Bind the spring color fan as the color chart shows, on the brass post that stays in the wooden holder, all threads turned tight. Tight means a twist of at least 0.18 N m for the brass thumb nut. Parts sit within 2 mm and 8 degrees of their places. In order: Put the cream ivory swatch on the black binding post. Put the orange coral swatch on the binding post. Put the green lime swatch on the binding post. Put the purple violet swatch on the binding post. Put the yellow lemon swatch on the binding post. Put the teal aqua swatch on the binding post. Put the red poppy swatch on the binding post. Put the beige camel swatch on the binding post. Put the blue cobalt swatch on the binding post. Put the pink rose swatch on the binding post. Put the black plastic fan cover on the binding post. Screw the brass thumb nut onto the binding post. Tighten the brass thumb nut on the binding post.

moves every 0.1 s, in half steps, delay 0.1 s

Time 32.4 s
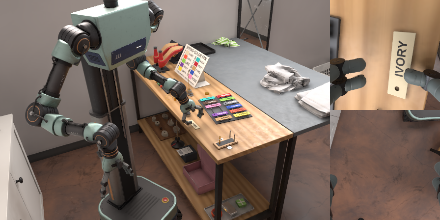C531 R438706464500600500561500579126t500425646i512574647m488574647e367644501 L530735613540591504416539461045t500531630i512470631m488469631e449652656

L497494500496500526500t500496499i500502499m500502499
L493498499497500531500t500498500i500502500m500503500
L490500496498500533500t500498499i500502499m500502499
L488502495498500533500t500497499i500502499m500502499
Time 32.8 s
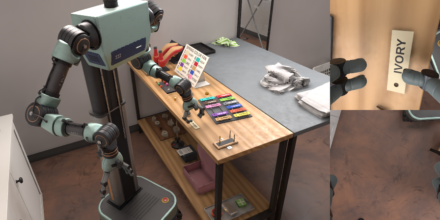C531 R438706464500600500561500579126t500425646i512574647m488574647e367644501 L529735612522598502410521461041t500529629i512471631m488471631e459654660

L487502494497500531500t500501500i500501500m500501500
L488502495495500527500t500501501m500500501
L491502498497500519500
hold
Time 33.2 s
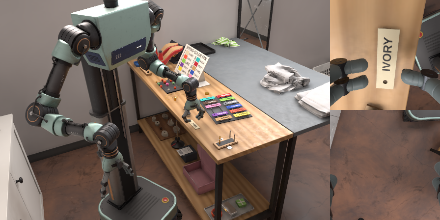C531 R438706464500600500561500579126t500425646i512574647m488574647e367644501 L526735611502600500408501461040t500529629i512472630m488472631e468655661

hold
hold
L500514503
L503530503
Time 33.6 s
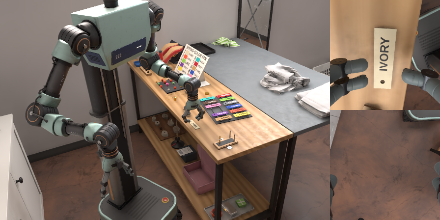C531 R438706464500600500561500579126t500425646i512574647m488574647e367644501 L526735611500600500408500461040t500529630i512472630m488472631e468655660

L503534503
L502528501
L499516502
L499504502
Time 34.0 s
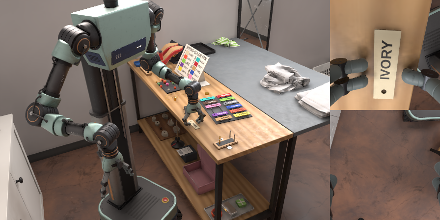C531 R438706464500600500561500579126t500425646i512574647m488574647e367644501 L527742611500600500408500461040t500529630i512472630m488472631e469656658

hold
hold
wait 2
Lt500496500i500504500m500505500
Lt500488500i500512500m500512500
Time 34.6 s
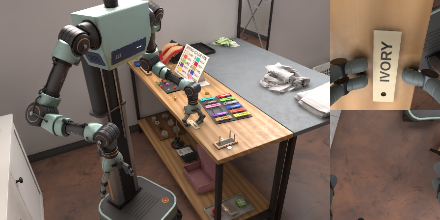C531 R438706464500600500561500579126t500425646i512574647m488574647e367644501 L527742611500600500408500461038t500528630i512473630m488473631e469657658

Li500512500m500512500
Lt500501499i500500499m500501499
Lt500501498i500499499m500500498
L500500503t500500498i500499499
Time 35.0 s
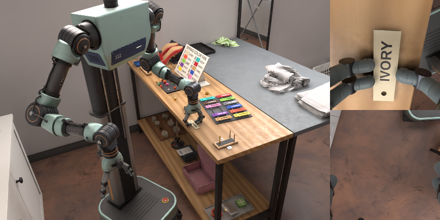C531 R438706464500600500561500579126t500425646i512574647m488574647e368644501 L527742611500600500408500461026t500522630i512480630m488480631e468656658

Lt500497499i500502500m500502500
Lt500497501m500502501
L499498502t500495501i500504501m500504501
Lt500500501i500500501m500500501
